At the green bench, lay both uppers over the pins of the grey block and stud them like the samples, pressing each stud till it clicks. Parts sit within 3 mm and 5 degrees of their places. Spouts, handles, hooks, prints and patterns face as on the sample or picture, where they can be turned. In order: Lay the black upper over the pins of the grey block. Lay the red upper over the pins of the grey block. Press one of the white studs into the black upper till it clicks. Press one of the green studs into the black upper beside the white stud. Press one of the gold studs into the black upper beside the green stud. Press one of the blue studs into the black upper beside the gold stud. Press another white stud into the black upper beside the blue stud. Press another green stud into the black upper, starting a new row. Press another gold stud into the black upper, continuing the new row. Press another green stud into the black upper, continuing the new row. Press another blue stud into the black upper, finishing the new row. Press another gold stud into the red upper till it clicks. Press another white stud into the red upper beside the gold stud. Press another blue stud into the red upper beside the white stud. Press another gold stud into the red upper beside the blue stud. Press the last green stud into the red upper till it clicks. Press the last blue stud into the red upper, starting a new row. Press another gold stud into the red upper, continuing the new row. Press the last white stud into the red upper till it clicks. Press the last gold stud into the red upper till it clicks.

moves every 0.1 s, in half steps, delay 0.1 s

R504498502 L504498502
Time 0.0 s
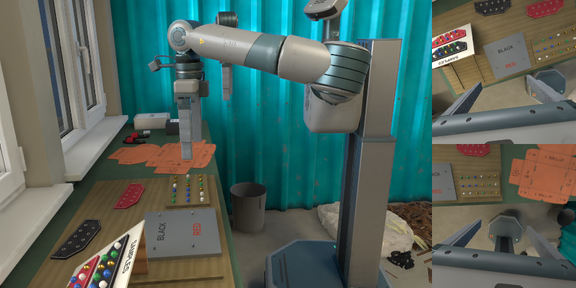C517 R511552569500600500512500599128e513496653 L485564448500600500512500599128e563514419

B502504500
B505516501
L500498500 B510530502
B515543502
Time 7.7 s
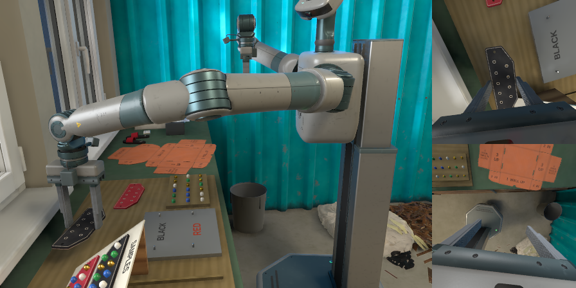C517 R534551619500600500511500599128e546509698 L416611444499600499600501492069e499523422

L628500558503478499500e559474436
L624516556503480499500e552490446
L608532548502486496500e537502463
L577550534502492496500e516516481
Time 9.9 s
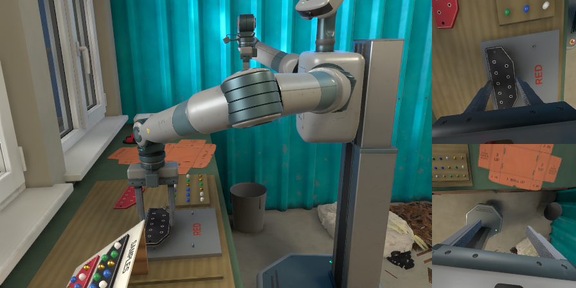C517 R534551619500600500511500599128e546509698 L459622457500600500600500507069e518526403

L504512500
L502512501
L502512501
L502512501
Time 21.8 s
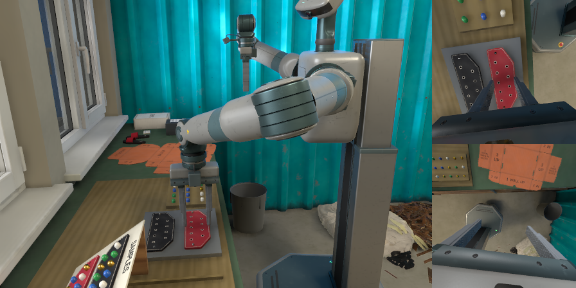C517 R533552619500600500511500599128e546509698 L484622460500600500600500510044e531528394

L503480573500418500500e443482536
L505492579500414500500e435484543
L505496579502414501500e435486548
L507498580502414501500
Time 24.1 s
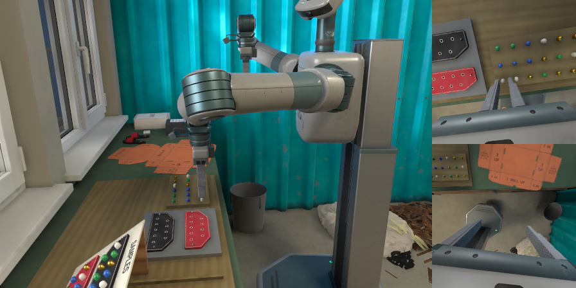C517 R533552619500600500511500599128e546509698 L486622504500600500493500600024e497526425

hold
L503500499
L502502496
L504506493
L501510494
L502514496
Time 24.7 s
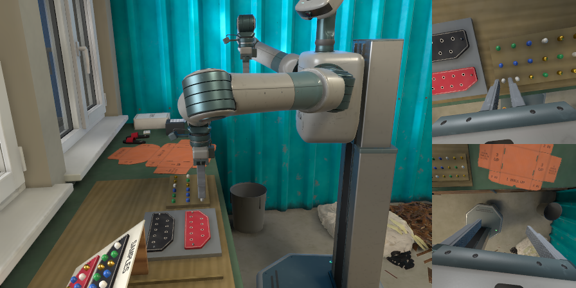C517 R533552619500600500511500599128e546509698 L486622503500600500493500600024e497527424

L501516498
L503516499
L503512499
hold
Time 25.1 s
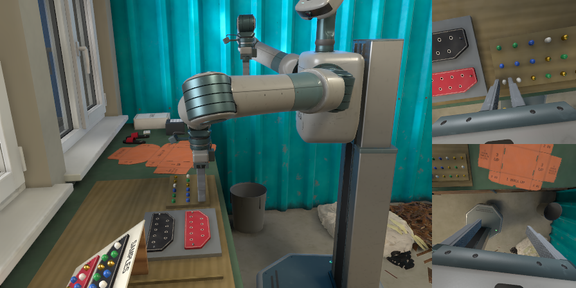C517 R533552619500600500511500599128e546509698 L486625503500600500493500600024e497528424

hold
L500500500
L502500501502500501476
hold
hold
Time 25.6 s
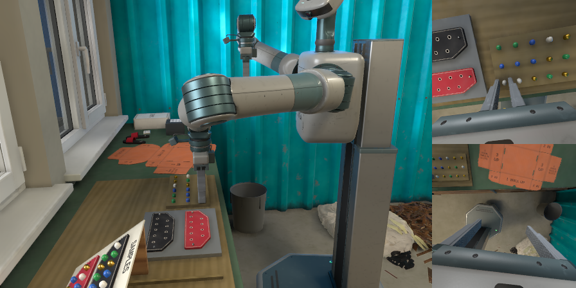C517 R533552619500600500511500599128e546509698 L486626503499600500493500600024e497529424

hold
hold
hold
L501498498
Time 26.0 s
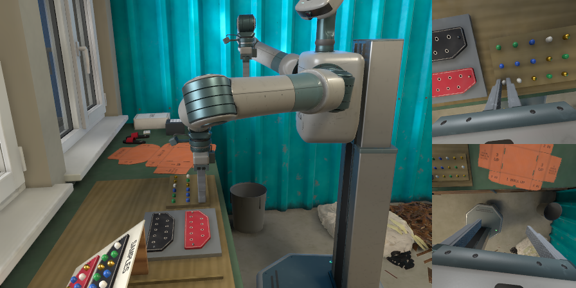C517 R533552619500600500511500599128e546509698 L486626503499600500493500600011e497529424

hold
L501486498
L498462495
L491446478e518464482
L480442452
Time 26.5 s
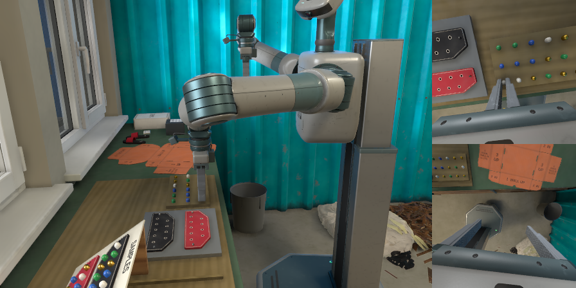C517 R533552619500600500511500599128e546509698 L486624503499600501493499600011e498528423

L466456422
L454474400
L449490389
L444496384e560506443
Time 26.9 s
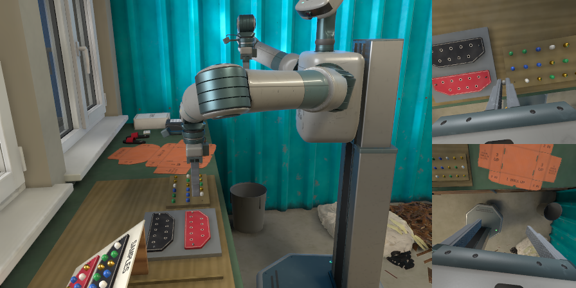C517 R533552619500600500511500599128e546509698 L481616492499600501493499600011e506524414

L445498383e557506450
L444498384e555504454
L447498383e548506462
L447498383
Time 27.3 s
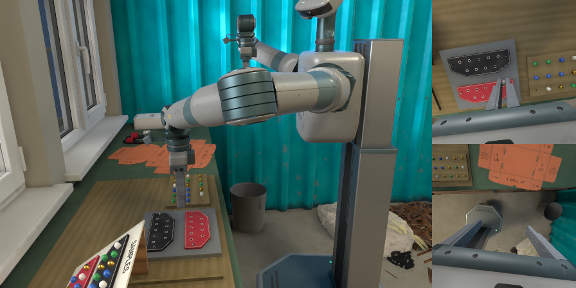C517 R533552619500600500511500599128e546509698 L470616470500600501494499600011e519525402

L444498384
L446502385
L451506397
L461514418
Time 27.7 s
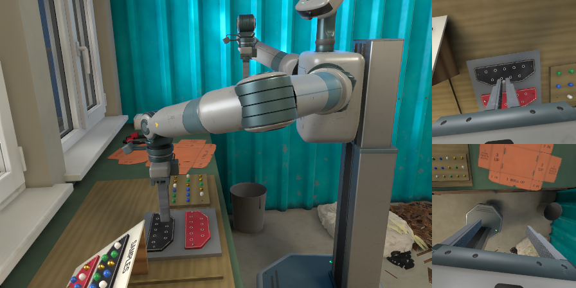C517 R533552619500600500511500599128e546509698 L461616451500600501494499600011e525527398

L474516444
L488514471
hold
L500502500
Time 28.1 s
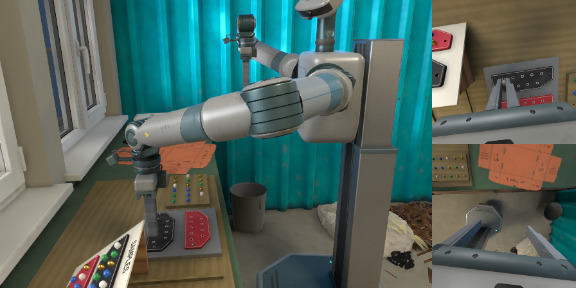C517 R533552619500600500511500599128e546509698 L456619442500600501493499600011e526528397

hold
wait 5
L501496503
hold
hold
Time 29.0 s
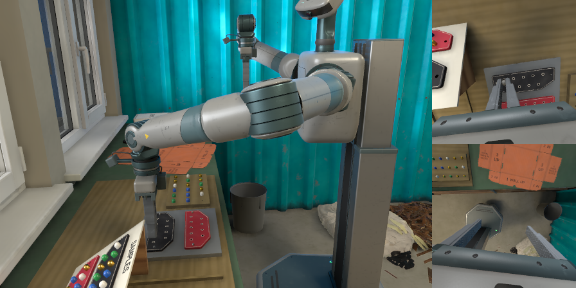C517 R533552619500600500511500599128e546509698 L456620442499600500493500600011e526529397

hold
L504508502
L504518502e490502506
L504524502e490502506
L503520499
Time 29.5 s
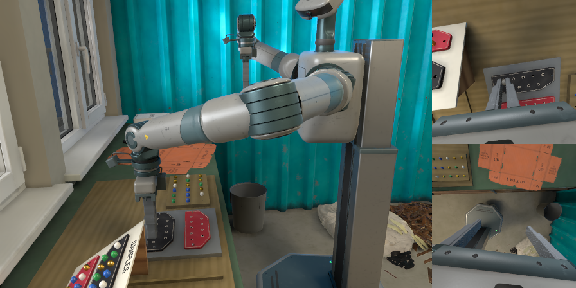C517 R533552619500600500511500599128e546509698 L456621442499600500493500600011e525529397

L502516501
L502512501
hold
hold
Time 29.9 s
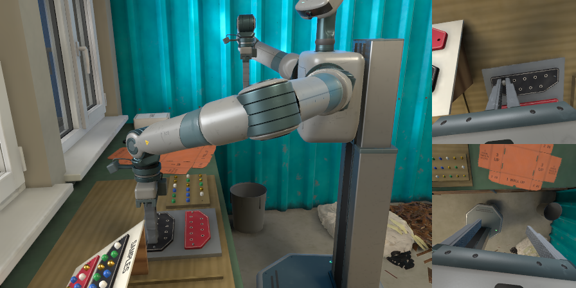C517 R533552619500600500511500599128e546509698 L456624442499600500493500600011e525529398

L502500501
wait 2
L502504501
L502510501
L502530501
L502548501
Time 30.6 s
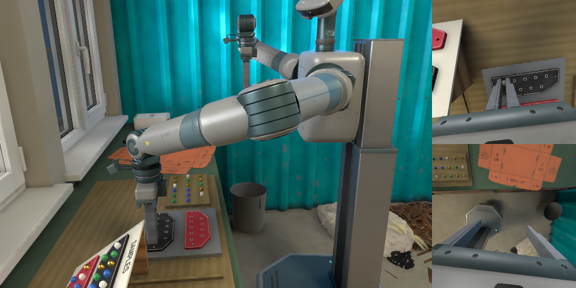C517 R534551619500600500511500599128e546509698 L456625442499600500493500600011e524530398

L504550502501500498500
hold
hold
hold
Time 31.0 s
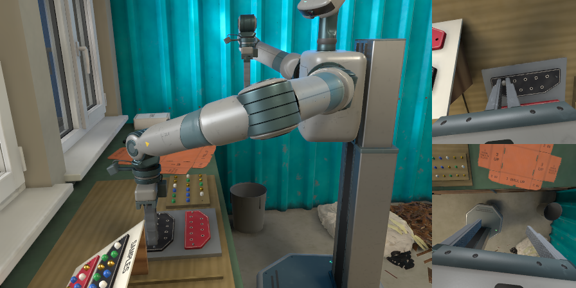C517 R534552619500600500510500599128e546509698 L456625442500600500493500600011e523530399

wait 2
L504526500
L504508502
L504500502
L504498502500500500510
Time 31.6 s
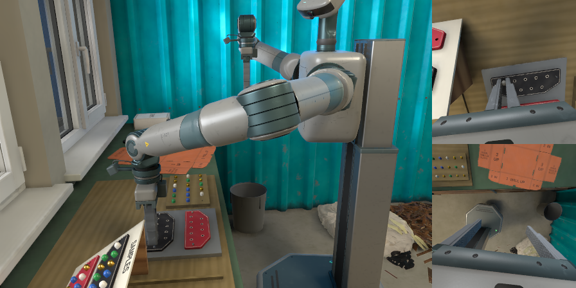C517 R533552619500600500511500599128e546510698 L456625442500600500493500600011e524530398

L501498503500500500509
hold
L504498502
L504494502
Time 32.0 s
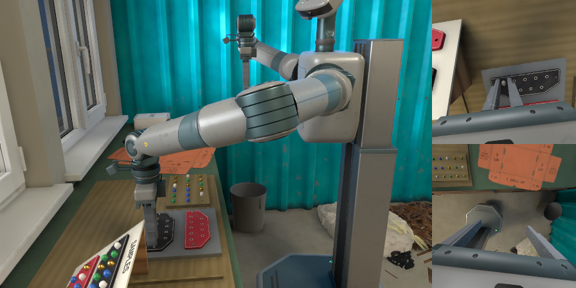C517 R533552619500600500511500599128e546509698 L456625442500600500494500600020e524530398

L504476504
L503458513500500500504e499482502
L507452544e485474512
L509460579
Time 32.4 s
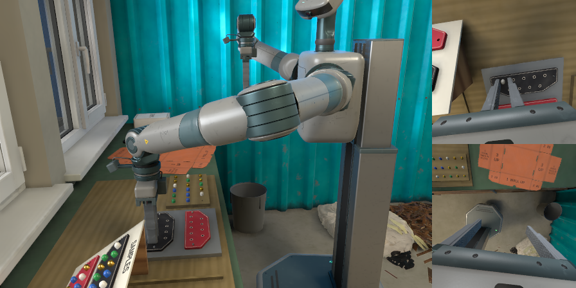C517 R533551619500600500511500599128e546509698 L456622443500600500493500600024e525529398

L514476610
L515488624
L515494631e431490557
L515498633e427490564
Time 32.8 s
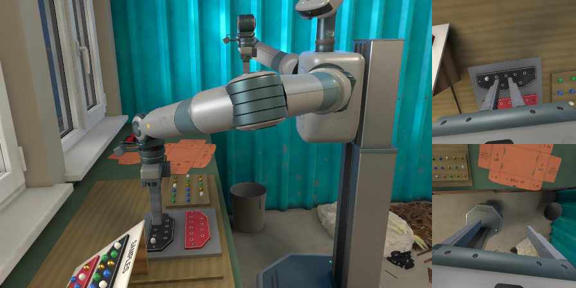C517 R533551619500600500511500599128e546509698 L458617458500600500493500600024e518526403

L515498633e427488568
L517500634e425492577
L516500632e428492580
L515504629e432494582
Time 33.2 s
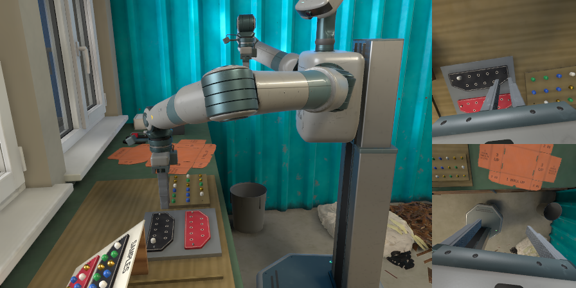C517 R533551619500600500511500599128e546509698 L460617480500600499493501600024e506524414

L514514606
L510526577
L508534542
L504536518
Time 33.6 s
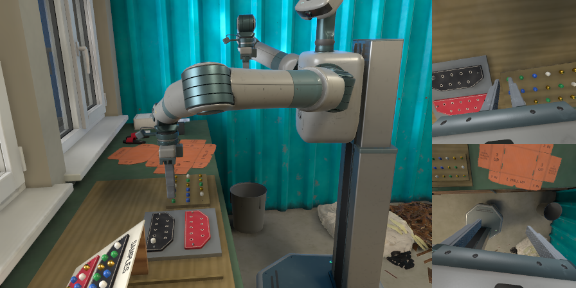C517 R533552619500600500511500599128e546509698 L462620500500600499493501600024e495525428

L503530504
L502524501
L500514500
hold
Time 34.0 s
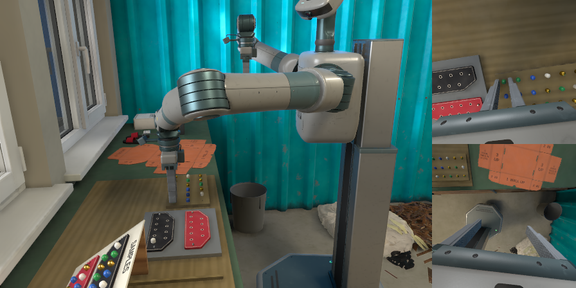C517 R533552619500600500511500599128e546509698 L462625502500600500493500600024e494527429

L501502498
L503500499
hold
hold
hold
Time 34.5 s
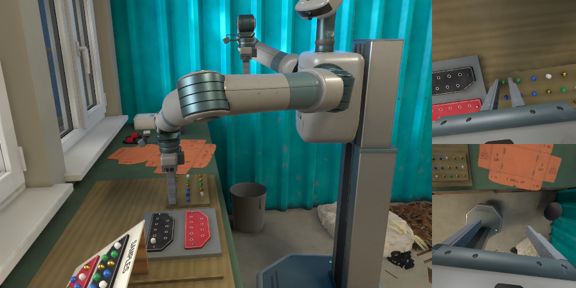C517 R533552619500600500511500599128e546509698 L462626502500600500493500600024e494528429

hold
hold
L502500496
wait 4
L502498501500500500476
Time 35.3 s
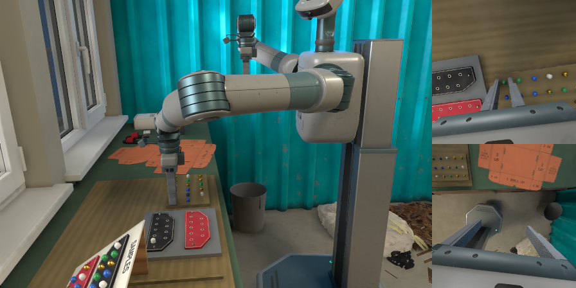C517 R533552619500600500511500599128e546509698 L462626501500600500493500600024e494528428

hold
hold
hold
L502484496
L502458492
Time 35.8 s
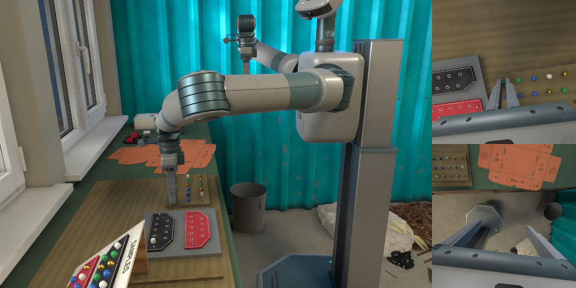C517 R533552619500600500511500599128e546509698 L462626501500600500493500600011e494528429

L497442470
L494442436e538470452
L490458401e555478431
L486476376
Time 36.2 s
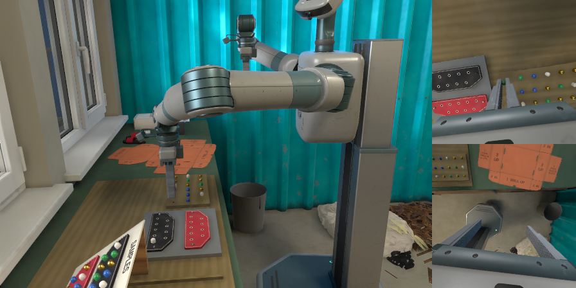C517 R533552619500600500511500599128e546509698 L462619497500600500493500600011e497524424

L484490364
L483496361
L484498359
L484500359e566510441
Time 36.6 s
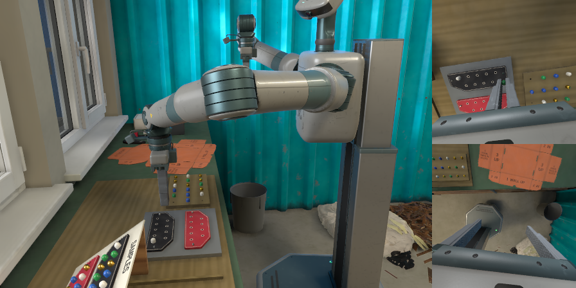C517 R533552619500600500511500599128e546509698 L459616473500600501494499600011e512525408

L485506374e555510454
L489514398e541508467
L492518431
L497514462
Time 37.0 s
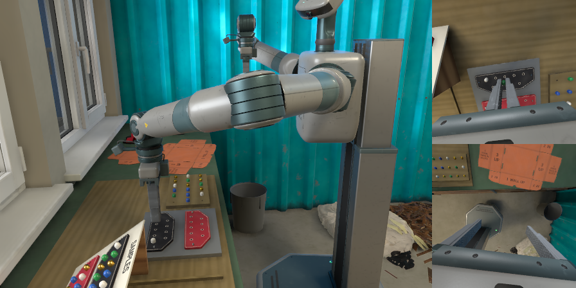C517 R533552619500600500511500599128e546509698 L456617454501600501493499600011e519526402

L498508486
hold
hold
hold
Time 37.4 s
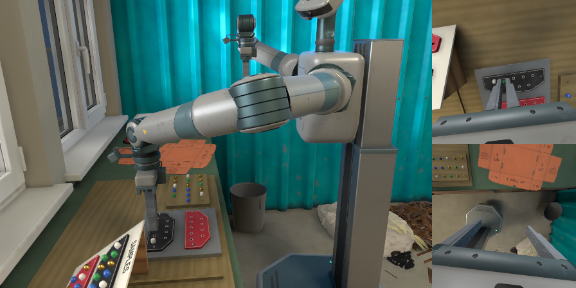C517 R533552619500600500511500599128e546509698 L455619449500600500493500600011e521527401

hold
hold
L504498502
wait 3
L502510501
L502522501
L502524501
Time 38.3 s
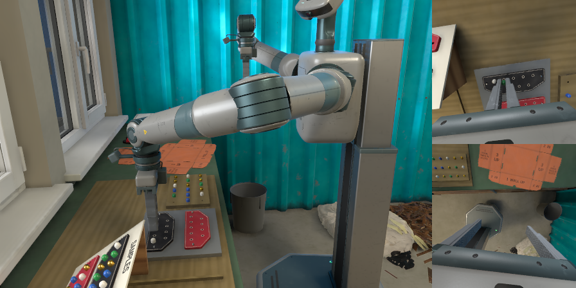C517 R533552619500600500511500599128e546509698 L456620449500600500493500600011e521527401

L499520502
L500518500
L503522499499500502500
L504536497
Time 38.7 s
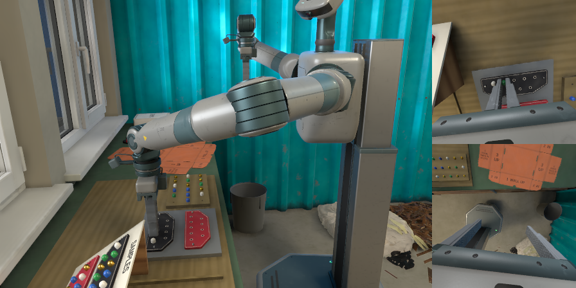C517 R533552619500600500511500599128e546509698 L455624449500600500493500600011e520529401

L504548497
L504550496
hold
L504548496500500500500
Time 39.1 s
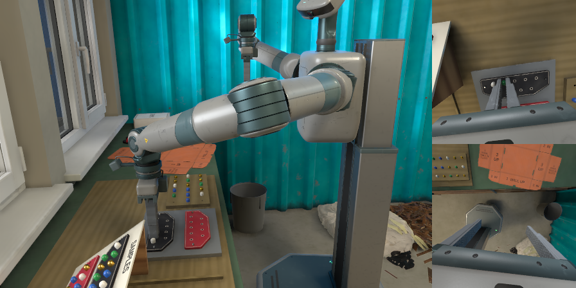C517 R534551619500600500510500599128e546509698 L455625449500600500493500600011e520530401

hold
hold
L504526497
L502508501
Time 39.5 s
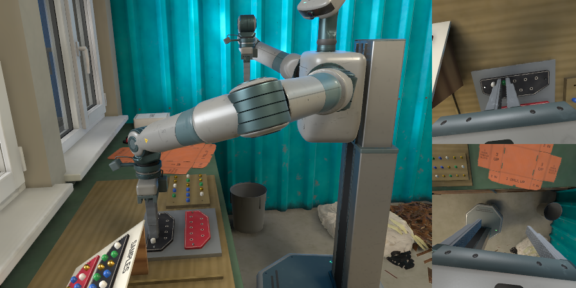C517 R534552619500600500510500599128e546510698 L455625449500600500493500600011e519530401

L502500501
L502498501500500500510e500494500
L502496501500500500509e496494503
L504494504e496494503
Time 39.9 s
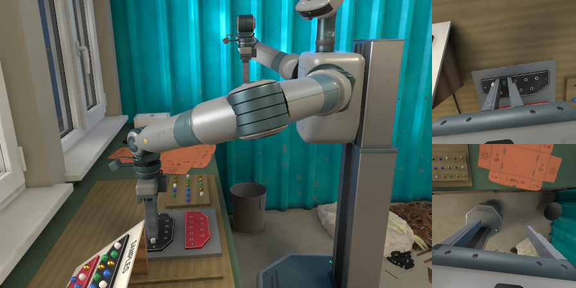C517 R533552619501600500511500599128e546510698 L455625449500600500493500600021e520530401

L506474510e499486502
L511454519499500502504
L521450551
L535460585
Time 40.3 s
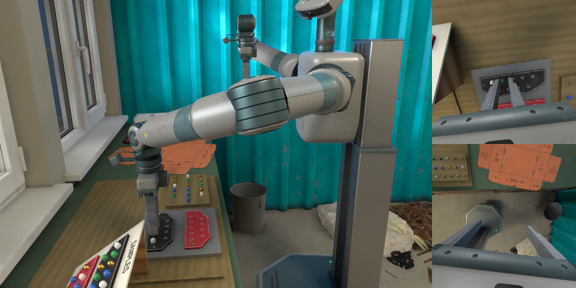C517 R533552619500600500511500599128e546509698 L456621451500600500493500600024e520528401

L546478617
L553490630e445488546
L557498636e440484552
L556498638e432486564
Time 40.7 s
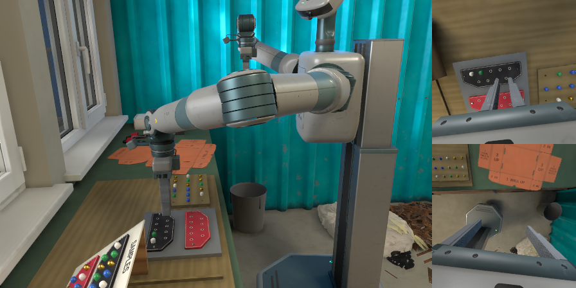C517 R533551619500600500511500599128e546509698 L463617470499600499493501600024e515525405

L557498636503500499500e431490570
L557498636e427492582
L557500636
L556500638
